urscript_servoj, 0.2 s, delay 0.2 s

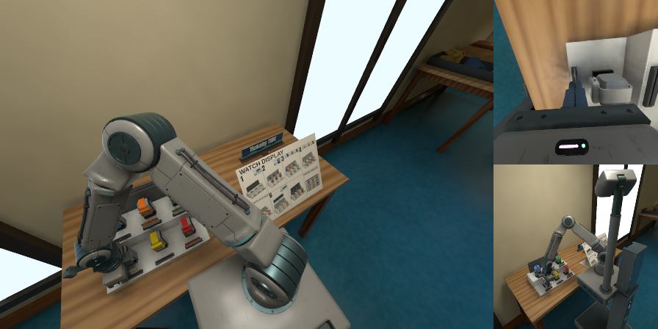R joints -28 47 36 113 -50 30 6, 315 410 72, 0 11 -99, 100 3 0, 1. Torso joints 598. Base. Camera -7 113 788, 59 -32 -74, -47 -88 0
servoj([-0.4874, 0.8243, 0.6348, 1.9807, -0.8677, 0.5167, 0.1121])
rq_move(253)
set_torso([0.598])
set_base([0.000, 0.000, 0.0000])

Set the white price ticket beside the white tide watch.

servoj([-0.4983, 0.8432, 0.6117, 1.9835, -0.8845, 0.4982, 0.1217])
rq_move(255)
set_base([0.000, 0.000, -0.0001])
